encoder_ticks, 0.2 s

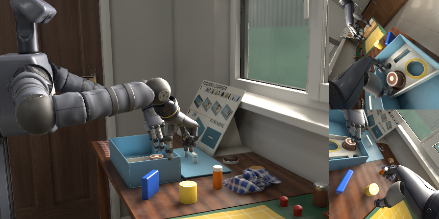R joints 48 83 -45 105 99 -59 -24, 494 -390 160, 3 -2 -100, 77 64 1, 74, tips 15 3 125, 24 91 125, 6 92 125, -10 40 66, -21 39 60. L joints 63 13 -68 99 62 -70 -9, 475 -107 102, 14 1 -99, -12 99 0, 52, tips 15 -12 124, 24 -80 125, 6 -79 126, -10 -42 56, -22 -42 51. Torso joints 615. Base. Camera 224 -1504 508, 20 96 -19, 98 -21 -3
2596,2992,1540,3242,3174,1378,1779,74,15,3,125,24,91,125,6,92,125,-10,40,66,-21,39,60,2760,2197,1274,3172,2756,1256,1940,52,15,-12,124,24,-80,125,6,-79,126,-10,-42,56,-22,-42,51,615,0,0,2048

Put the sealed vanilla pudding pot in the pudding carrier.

2598,2966,1549,3199,3230,1336,1634,74,15,3,124,24,92,125,6,92,125,-10,41,66,-21,39,60,2785,2232,1310,3217,2780,1212,1988,53,15,-13,124,24,-81,125,6,-81,126,-10,-41,59,-22,-41,54,615,0,0,2048
